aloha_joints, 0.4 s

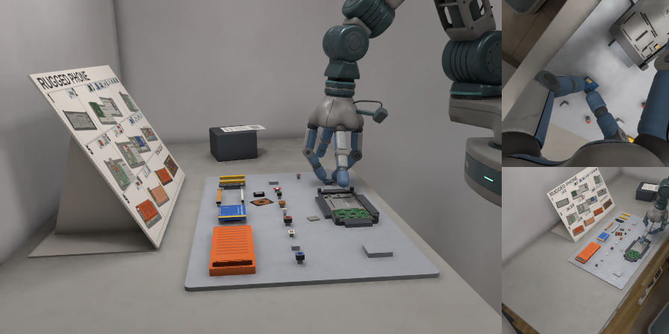R joints 71 -94 18 122 2 33 16, 447 -26 31, 12 1 -99, 99 11 12, 10, tips 0 -14 158, 124 0 138, 0 15 157, -124 0 138. Torso joints 536. Camera 524 933 286, 9 -97 -24, -100 -8 -4
[1.232, -1.643, 0.311, 2.132, 0.042, 0.584, 0.280, 0.06, 0.000, -0.014, 0.158, 0.124, 0.000, 0.138, 0.000, 0.015, 0.157, -0.124, 0.000, 0.138, 0.536]

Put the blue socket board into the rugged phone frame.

[1.232, -1.643, 0.312, 2.132, 0.042, 0.584, 0.280, 0.01, 0.000, -0.010, 0.156, 0.120, 0.000, 0.142, 0.000, 0.010, 0.155, -0.120, 0.000, 0.142, 0.536]
